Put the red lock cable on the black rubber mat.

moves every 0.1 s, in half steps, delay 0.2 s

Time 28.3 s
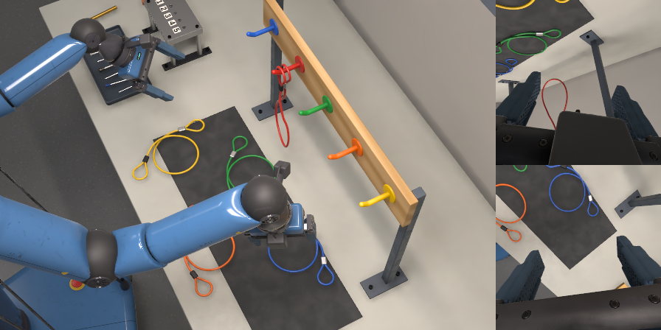C558 R516820404517597517598483496094e433794383 L456841518573568503524470592094e348808470

hold
R499500496 L501498498502502501500
R499500490500502500500 L505494495507506502500
R500502479500504500500 L512488490516514504500
R501502468500508500500 L519482486523522506496
R500502456500510500500 L526476480531530508500
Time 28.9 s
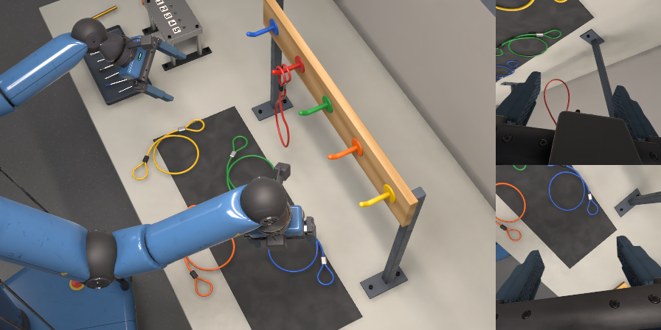C558 R516820402518597517598483495094e433794382 L457840517572569503530464589094e348808471

R501504444499512498500 L530472475540536509500
R498504436499512498500 L535466471546542510500
R497504432500514500500 L539462468549546511495
R495504433500514500500 L541462468551546510500
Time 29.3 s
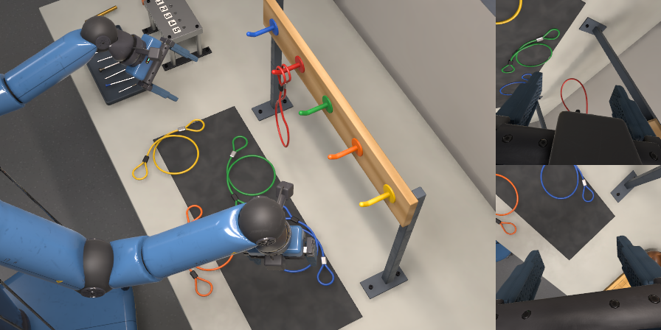C558 R516820391520597515597482487094e431796378 L464834511569572505554444563090e353809476

R493504433499514498500 L543462467551546510500
R491504432499516498500 L543460467549544511500
R489504432500516500500 L543458467551544510495
R486504437500514500500 L543458467551544510500
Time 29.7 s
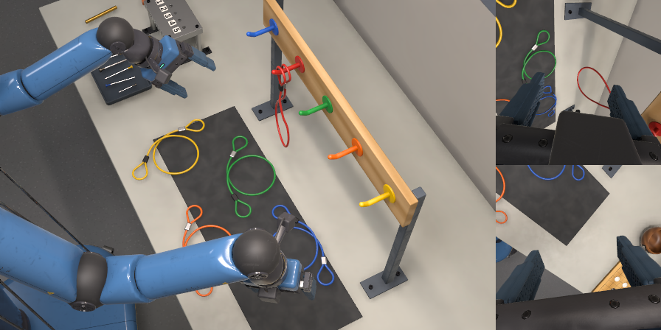C558 R515822375522597513595481475094e428797372 L473825504565575511573434516085e362810481

R487504441500512500500 L545458467551544510497
R487504448500512500500 L546458466551544510500
R489502453499510498500 L546456466553542510497
R491502469498508499500 L548454465553542510500
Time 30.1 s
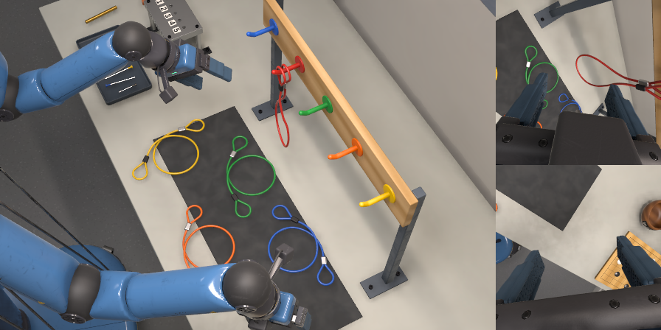C558 R512822362523597511592482466094e426798368 L483816496564574519575444465077e374809482

L548454465553542512500
R499500498 L548454465553540510500
L547456468548536509496
L541458470544530508500
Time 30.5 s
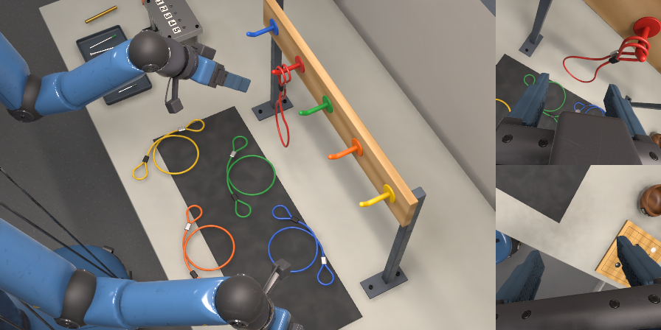C558 R511823358524597509591481463094e425799367 L494806489566570528560473425074e387807479

L538462473540526507500
L526476480526518505500
hold
R498498501 L500496500502502499500
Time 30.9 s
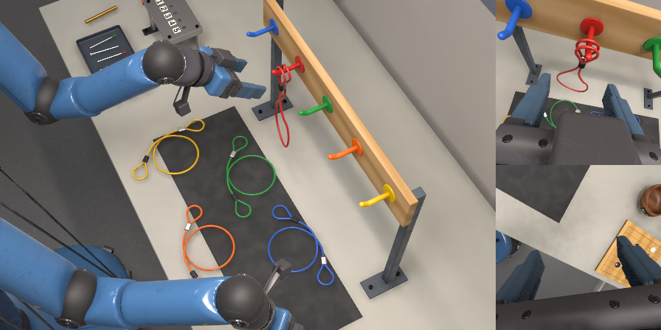C558 R511823358524597509591481463094e425799367 L502799483568565534545499411070e396804475

hold
hold
hold
L507502502
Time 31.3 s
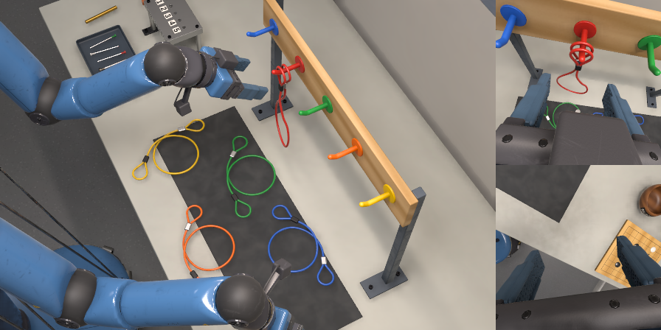C558 R511823358524597509591481463094e425799367 L502798483569564534544500410070e396804475

L514506506500500500497
L525510514
L535516519
L544518523498500501496
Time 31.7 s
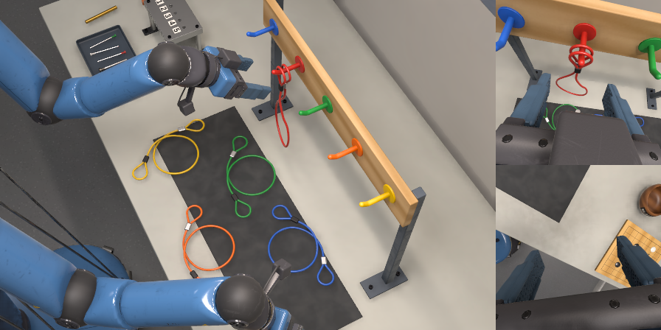C558 R511823358524597509591481463094e425799367 L505799484569564534544500410067e397803475

L546518524498500501490
L541518521
L537516519500500500495
L527512513
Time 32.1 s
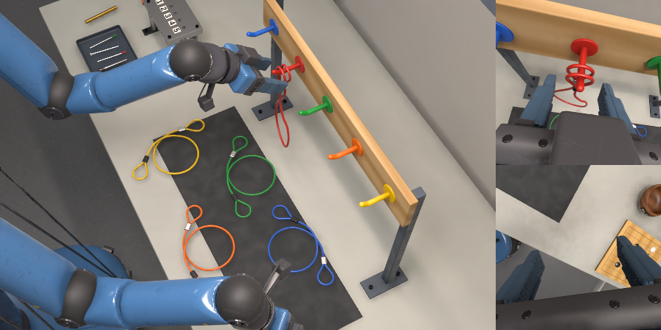C558 R511823358524597509591481463094e425799367 L515804489568565534544500410057e403801477

L517508510
L508504506
L502500501
hold
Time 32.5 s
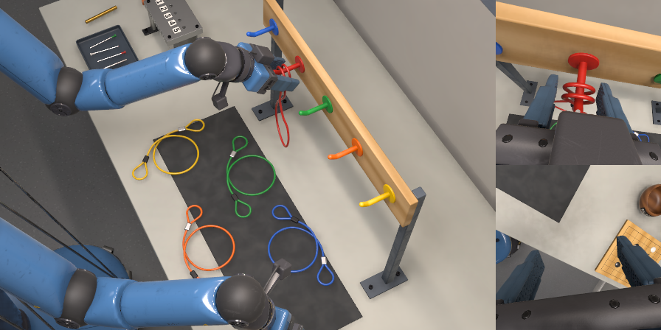C558 R511823358524597509591481463094e425799367 L520806492568565534545500410052e406799478

L500500500499500498484
hold
hold
hold
hold
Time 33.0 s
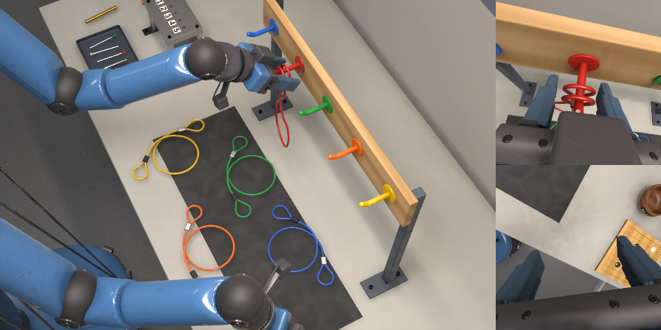C558 R511823358524597509591481463094e425799367 L520806492569564534545499410052e406799478

hold
hold
hold
hold
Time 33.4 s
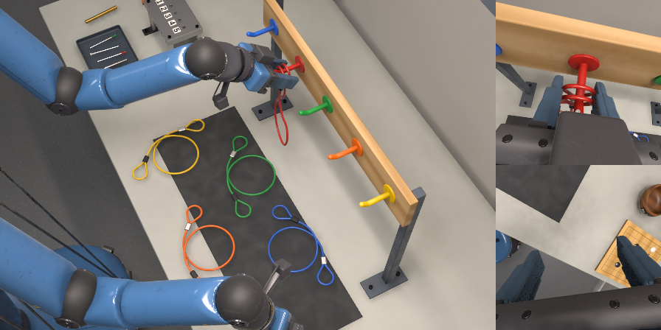C558 R511823358524597509591481463094e425799367 L520806492569564534545499410040e406799478

L498494499502500501500
L493488496
L485480492
L473478487
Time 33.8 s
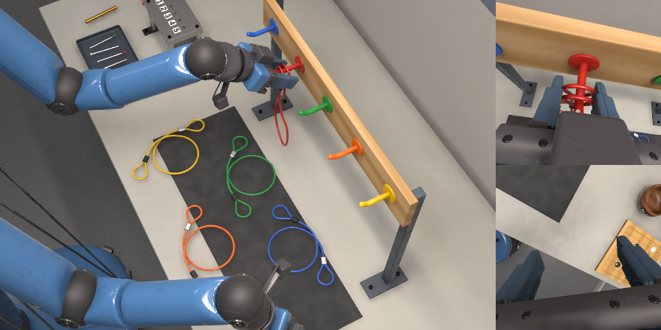C558 R511823358524597509591481463094e425799367 L519805491568565534544500410040e406799477

L461480480
L449486475
L447490474
L454494478
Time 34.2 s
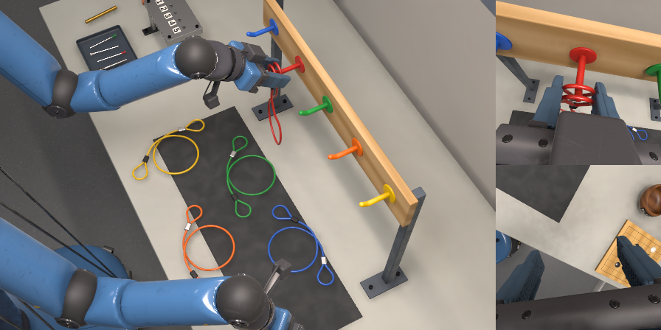C558 R511823358524597509591481463094e425799367 L513801488569564534544500410040e401802476

L473498487
hold
hold
hold
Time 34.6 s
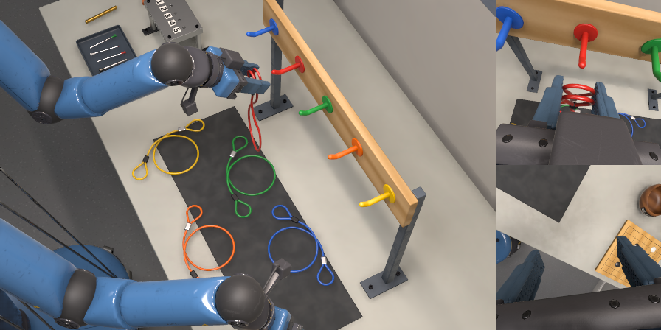C558 R510823358524597509591481463094e425799367 L505800484568564534545500410040e397803475

hold
hold
L502502487500504500509
L506506469500510500500
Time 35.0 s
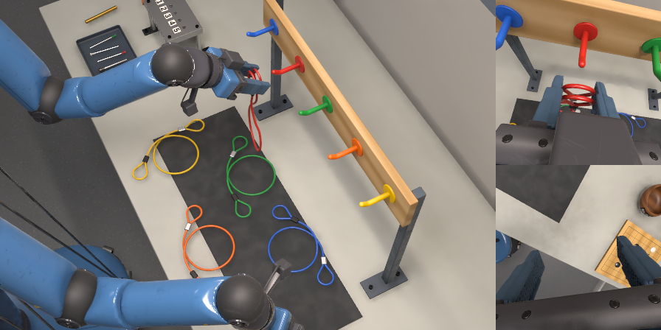C558 R511823358524597509591481463094e425799367 L505800484568564534545500410040e397803475

L509514443501520498500
L514520419501528498500
L518522401499534498500
L519524393499536498500
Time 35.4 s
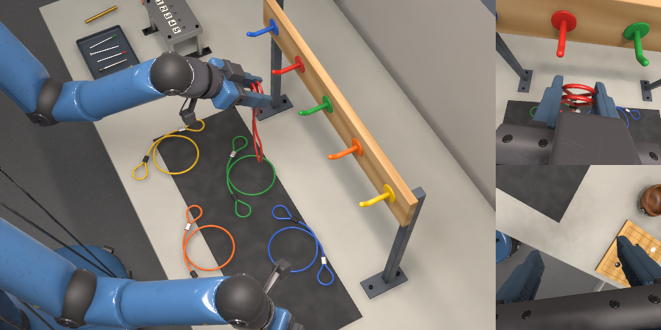C558 R511823358524597509591481463094e425799367 L507803472573564525532501405040e395804473

L521526390499538496500
L521528390499540496500
L523528392499540498500
L523526392499538498500
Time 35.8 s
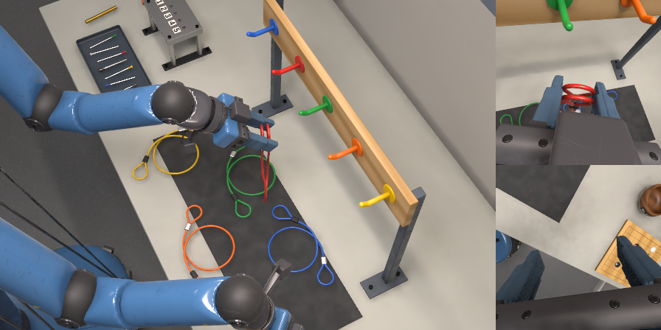C558 R511823358524597509591481463094e425799367 L512809448578562503504501400040e395803470

L525526391499538498500
L526526393499538498500
L528526394498540499500
L531526396498540499500
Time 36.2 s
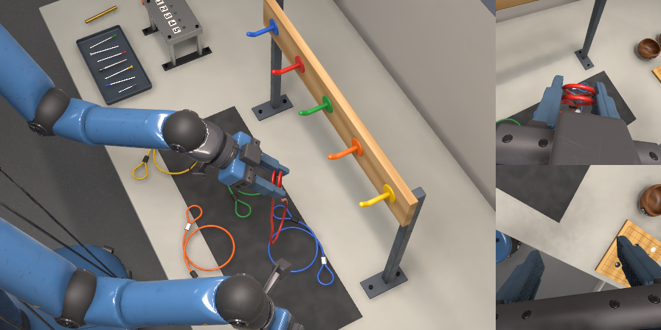C558 R511823358524597509591481463094e425799367 L517816424577561481475501403040e401800465

L531526396498538499500
L531526398498538499500
L534524399499540496500
L532524401499540498500
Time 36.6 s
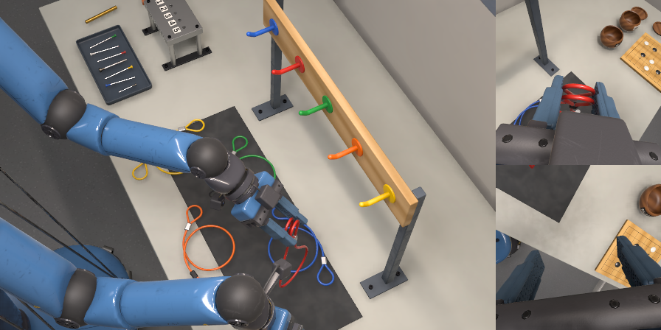C558 R511823358524597509591481463094e425799367 L524822401568560459448500414040e411793459

L524528423498536499500
L516530446498534499500
L498538480498532499500
L484544515498530499500
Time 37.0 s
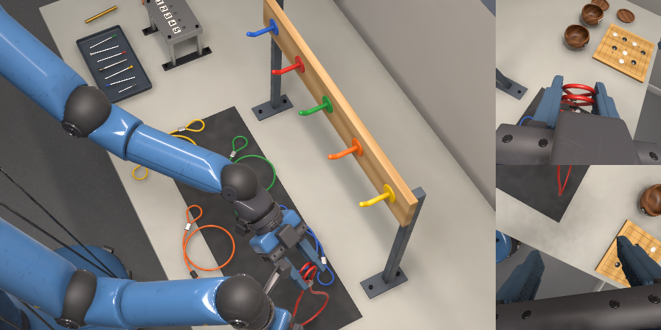C558 R511823358524597509591481463094e425799367 L529829383555559441427500432040e426778452

L471554546497524497500
L465556560498518499500
L461562567500510500500
L463562567
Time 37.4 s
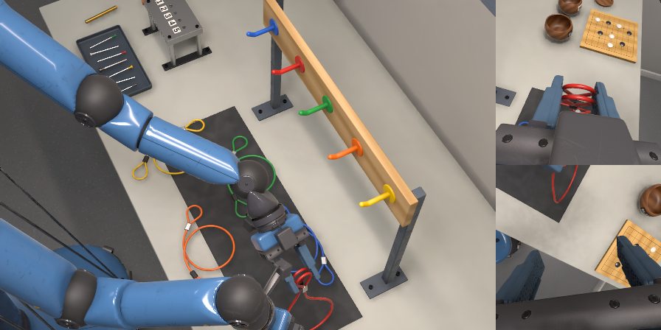C558 R511823358524597509591481463094e425799367 L523840391544557431416500446040e427779457

L464566562
L467568559502500501500
L466572557505500503500
L468576555505500505500
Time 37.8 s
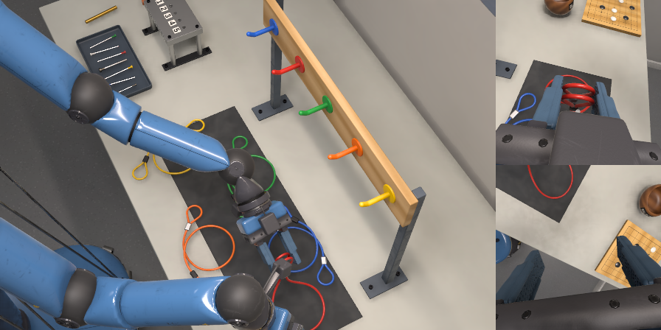C558 R511823358524597509591481463094e425799367 L516855405543558431415500448040e420788465

L471574552507500504500
L474568549510500506500
L473562543510500507500
L473554543512500507500
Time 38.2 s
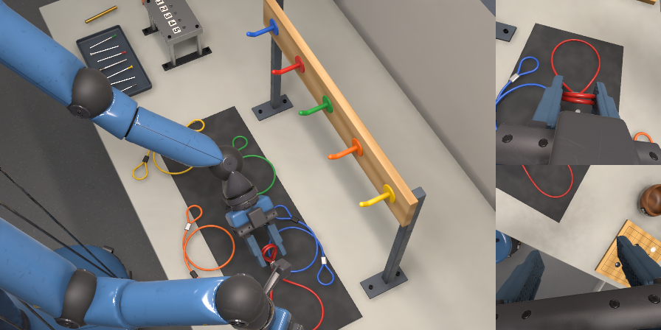C558 R511823358524597509591481463094e425799367 L509871416541563434415500448040e421788469

L474544541512500507500
L476538538513500509500
L480530533510500507500
L484524525508500506500
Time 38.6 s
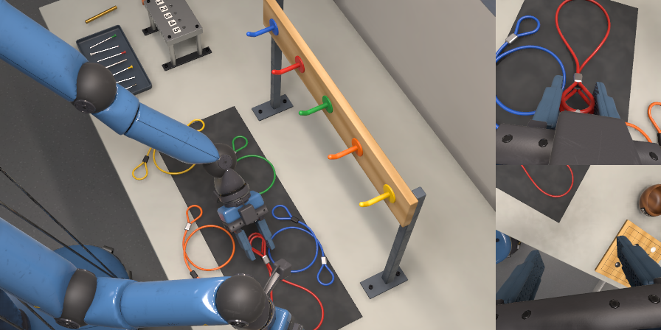C558 R511823358524597509591481463094e425799367 L503881426537571440415500448040e422788471

L492514515505500503500
hold
hold
hold
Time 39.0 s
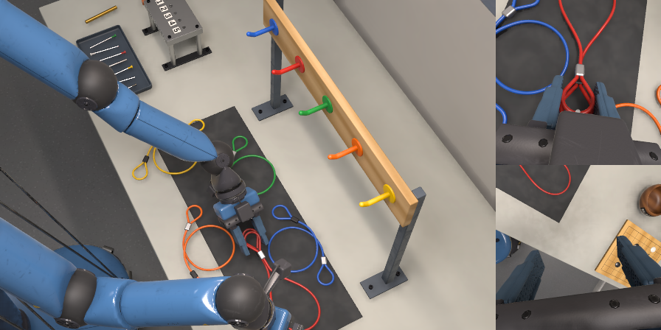C558 R511823358524597509591481463094e425799367 L501885429535574442415500448040e423787472

hold
hold
L498500501500500500522
hold
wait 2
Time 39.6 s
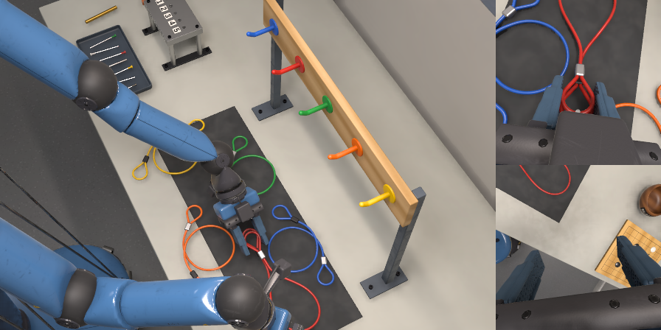C558 R511823358524597509591481463094e425799367 L501885429535574442415500448040e422788472

hold
hold
hold
L501492502
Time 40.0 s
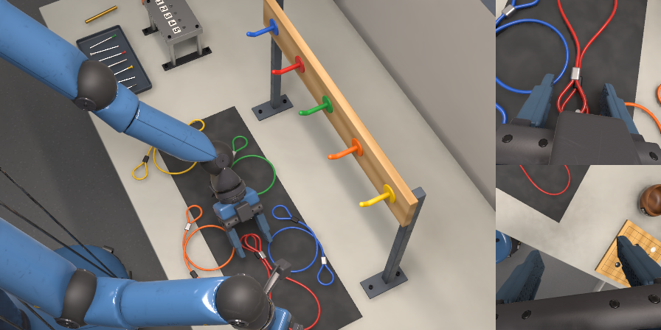C558 R511823358524597509591481463094e425799367 L501885429535574442415500448062e422788472

L497480505500500500503
L491466511
L488450516
L487436520500500500506
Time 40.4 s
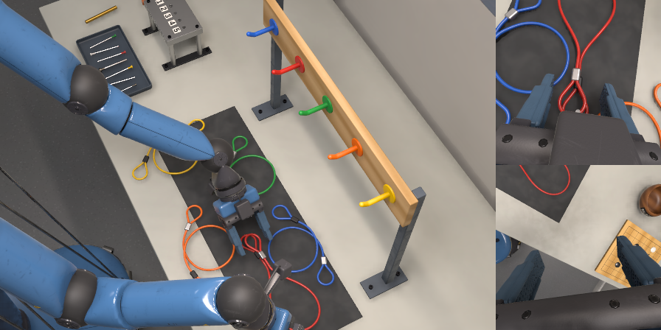C558 R511823358524597509591481463094e425799367 L501881430535574442415500448062e413795474

L486424523
L486422523
L487430520
L491448513500500500500
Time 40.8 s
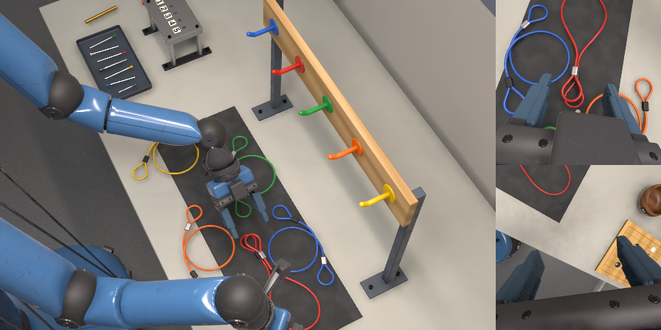C558 R511823358524597509591481463094e425799367 L498865435535574443415500448068e400802477

L495476505
L498496501500500500503
hold
hold
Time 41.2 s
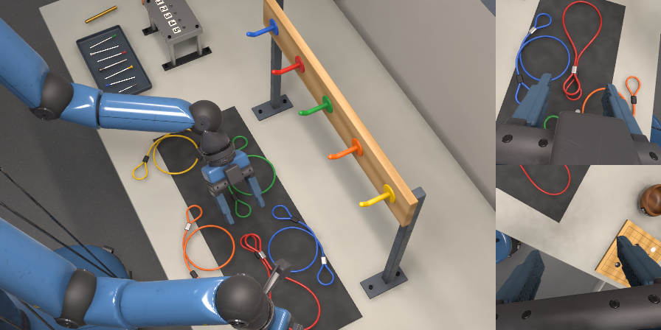C558 R511823358524597509591481463094e425799367 L496859437535574443415500448068e397804478

hold
L500498500
hold
hold
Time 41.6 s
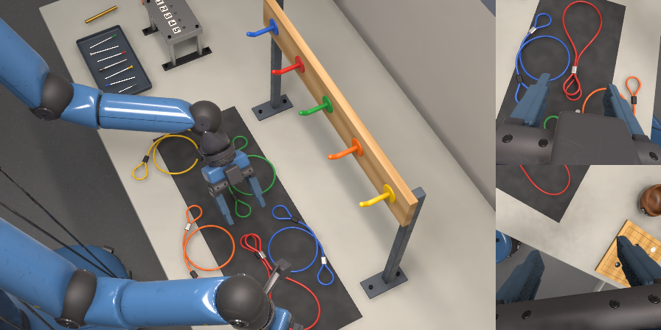C558 R511823358524597509591481463094e425799367 L496859437535574443415500448071e397804478

hold
hold
hold
hold
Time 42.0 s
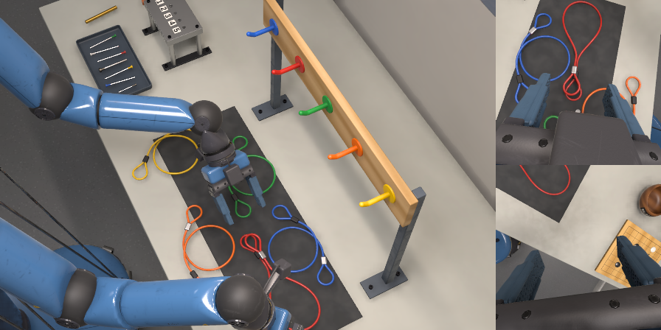C558 R511823358524597509591481463094e425799367 L496859437535574443415500448071e397804478

hold
hold
hold
hold
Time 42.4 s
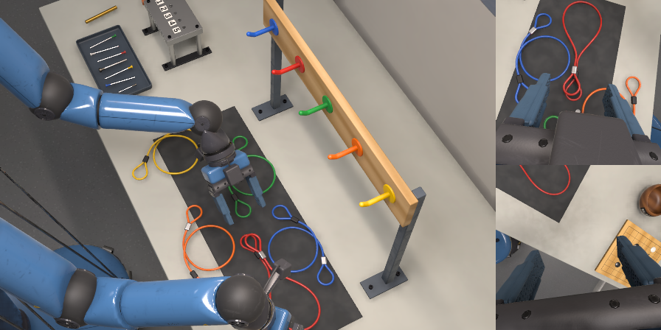C558 R511823358524597509591481463094e425799367 L496859437535574443415500448071e397804478

done
